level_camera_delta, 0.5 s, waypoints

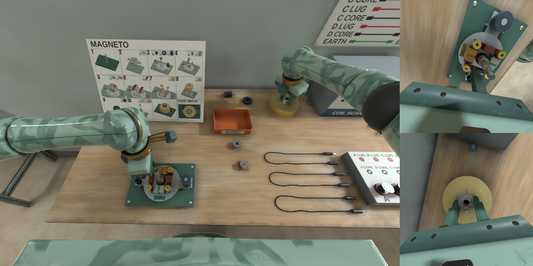R 372 483 515, 30 94 16, 48 0 -88, 33. L -150 467 194, 0 100 1, 12 1 -99, 23. Base. Head 0 55. Camera 538, 0 82 57, 100 0 0

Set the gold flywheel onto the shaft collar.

R500501500500501500467 L500499501500372499500
